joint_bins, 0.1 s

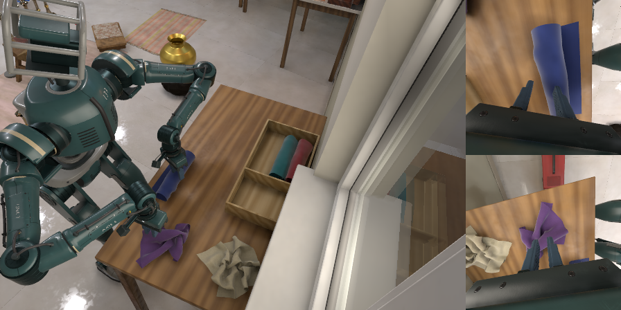R joints 81 50 -81 115 86 -95 -26, 409 -191 149, 0 0 -100, -100 0 0, 16. L joints 85 36 -104 127 70 -79 159, 337 100 66, 10 0 -99, -90 43 -9, 40. Torso joints 369. Base. Camera 780 -563 1102, -21 62 -76, 92 39 6

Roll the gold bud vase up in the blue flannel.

128 128 128 128 128 128 128 37 127 128 128 130 127 127 130 93 128 128 128 128
